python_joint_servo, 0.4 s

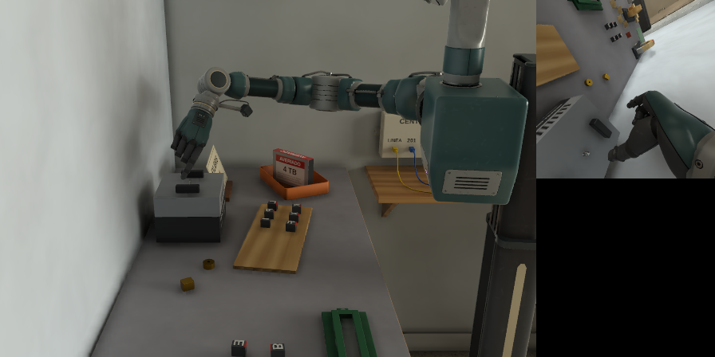R joints 80 41 -71 74 107 -67 -81, 660 -118 200, 41 7 -91, -16 99 0, 61, tips 15 -4 125, 15 101 125, 6 43 74, -10 40 66, -22 39 60. Torso joints 655. Base. Camera 273 1168 690, 13 -92 -37, -99 -14 -1
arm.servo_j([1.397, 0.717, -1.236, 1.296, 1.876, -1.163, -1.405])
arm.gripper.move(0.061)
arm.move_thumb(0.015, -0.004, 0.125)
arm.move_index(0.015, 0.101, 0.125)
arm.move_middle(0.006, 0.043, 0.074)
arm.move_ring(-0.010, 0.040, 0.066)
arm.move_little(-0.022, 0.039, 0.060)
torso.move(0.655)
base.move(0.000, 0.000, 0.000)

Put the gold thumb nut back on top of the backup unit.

arm.servo_j([1.482, 0.737, -1.417, 1.686, 1.435, -0.923, -0.537])
arm.gripper.move(0.034)
arm.move_thumb(0.015, 0.016, 0.125)
arm.move_index(0.015, 0.081, 0.125)
arm.move_middle(0.006, 0.043, 0.075)
arm.move_little(-0.021, 0.040, 0.060)
